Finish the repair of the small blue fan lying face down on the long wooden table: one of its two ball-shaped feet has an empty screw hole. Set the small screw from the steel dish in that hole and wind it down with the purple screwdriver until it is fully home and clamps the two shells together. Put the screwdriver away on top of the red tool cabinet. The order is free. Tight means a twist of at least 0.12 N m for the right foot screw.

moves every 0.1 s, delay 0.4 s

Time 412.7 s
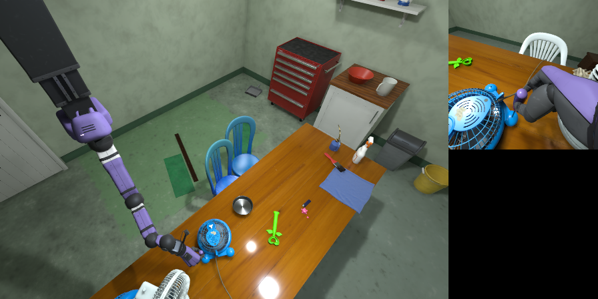C549 R467819336535587534560507420001t516531621i516563622m507532570r492528564l483531556e374773394

R498509507501524504500
R497509507501524503500
R498509506502525504500
R498509506502526504500
R500509507502527504500
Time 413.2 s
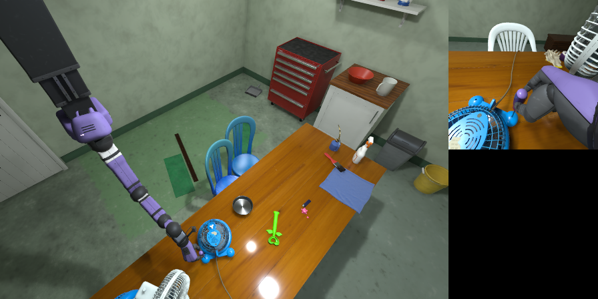C549 R467819336544588518517511402001t516531621i516563622m507532570r492528564l483531556e374781409

R499509507501527505500
R499509507502527505500
R499509506502528505500
R499509505502527505500
R500509506502525504500
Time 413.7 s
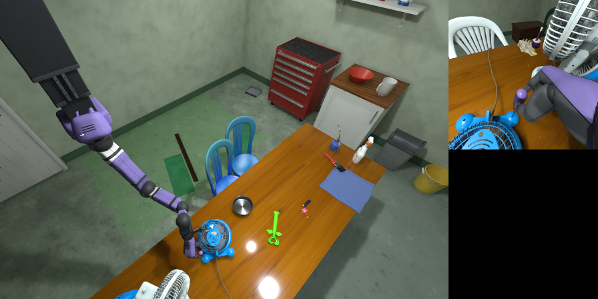C549 R466819337545589500472514405001t516531621i516563622m507532570r492528564l483531556e387776414

R498510506502523504500
R497509506502516503500
hold
R495510504501502502500
hold
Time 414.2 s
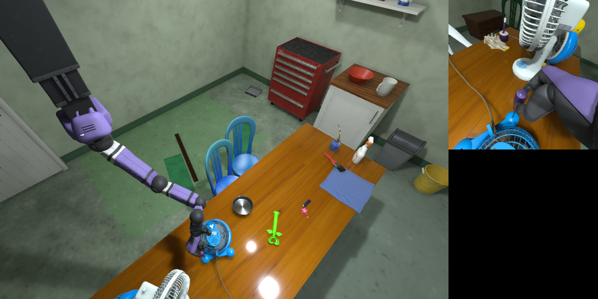C549 R467819337536591482432513428001t516531621i516563622m507532570r492528564l483531556e408759412

hold
R497509503501499501500
R498505500501495500500
R499501498500490500500
R500497500499489500500
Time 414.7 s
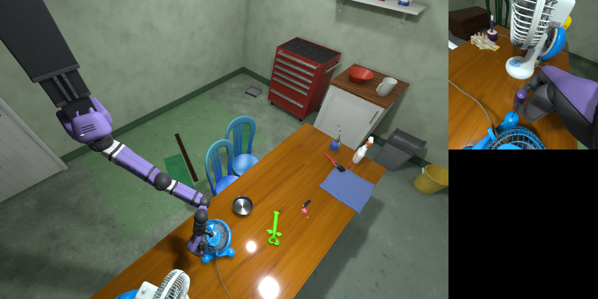C549 R467819337533592479425512435001t516531621i516563622m507532570r492528564l483531556e415750410

R503493505498491500500
R505489508497495501500
R505488509496498501500
R504487506497498501500
R501487503498495500500
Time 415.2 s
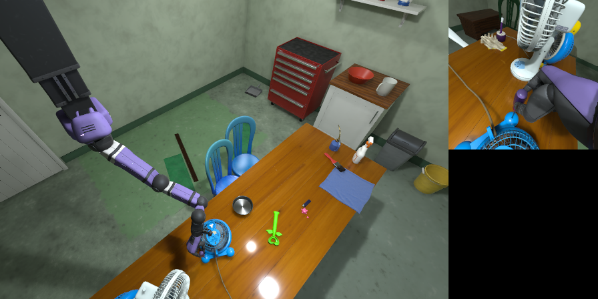C549 R467818337535592483434512426001t516531621i516563622m507532570r492528564l483531556e411756411

R502489499499484499500
R501496500499473500500
R500499500498467500500
R502498500498469499500
R501499499499474498500
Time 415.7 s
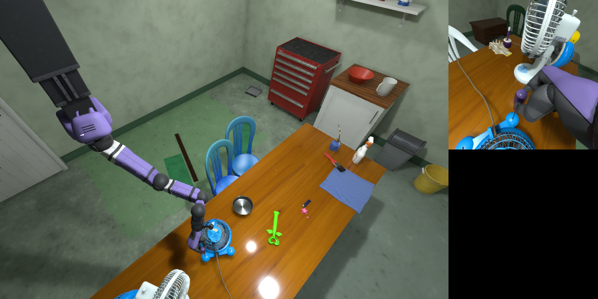C549 R469811340536592482441508420001t516531621i516563622m507532570r492528564l483531556e410758414

R500499499499478498500
R499500500500480498500
R500500500500480499500
R500500499500480499500
R500499499500481499500
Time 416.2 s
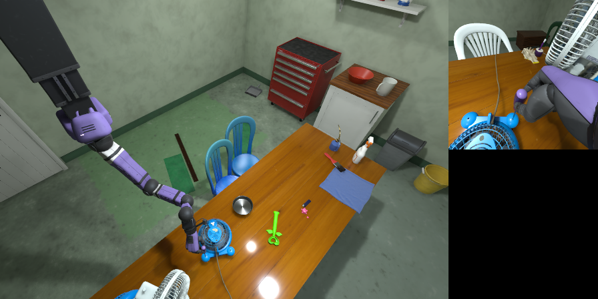C549 R470810340541591501488506401001t516531621i516563622m507532570r492528564l483531556e392773415

R500500500500481498500
R501500500500481498500
R499500500501481499500
R500500499501482499500
R500500499501482499500
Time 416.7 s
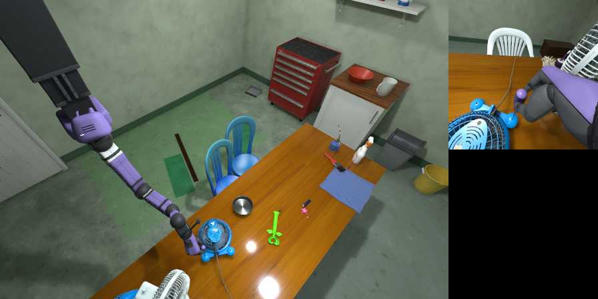C549 R470810340539591514523505403001t515531621i516563622m507532570r492528564l483531556e380779413

R501501500501481499500
R501501499501478499500
R501501498501473499500
R501501498501469499500
R501500499501469499500
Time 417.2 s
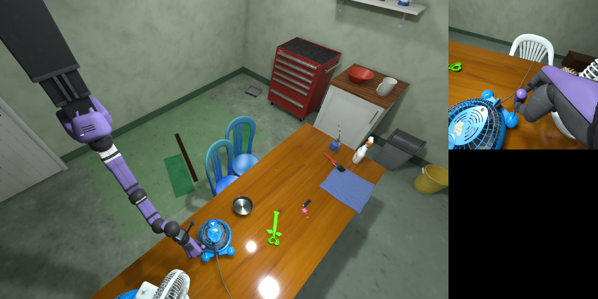C549 R470810341533591526554505416001t515531621i516563622m507532570r492528564l483531556e375778403

R501500500501478499500
R500501500501490499500
R499503501
hold
R501500499
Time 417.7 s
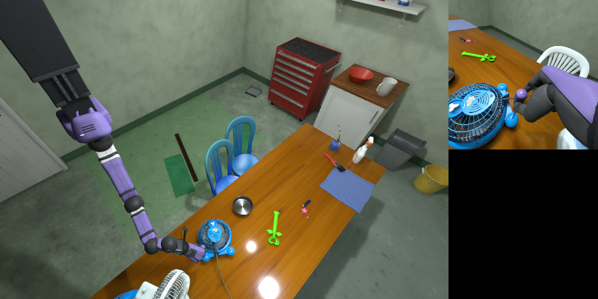C549 R470811341518590539587503451001t515531621i516563622m507532570r492528564l483531556e379764384

hold
hold
R500500500
hold
hold
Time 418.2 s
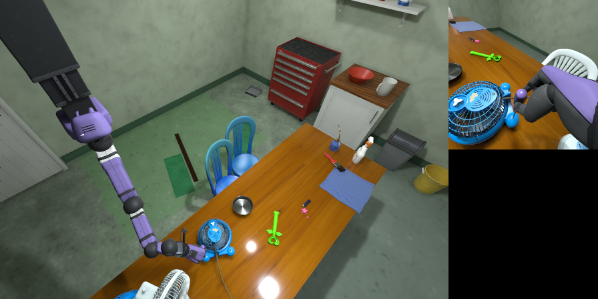C549 R470812341517590540590503456001t515531621i516563622m507532570r492528564l483531556e380760380

R499500501
R499501502
R499502501
R500503500
R500503500
R500504500
R500503500
R500503500
R500503500
